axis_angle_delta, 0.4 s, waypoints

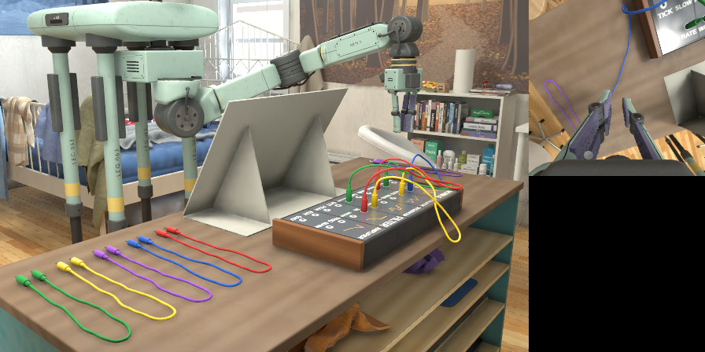R 717 344 161, 4 -2 -100, -40 -92 0, 18. Base. Camera 1338 -927 368, -64 73 -24, 76 65 0

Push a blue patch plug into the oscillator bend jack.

position: -2.9 3.7 -11.2; rotation: 0.07 0.09 -0.99 23.8
base: 0.0 0.0 0.0
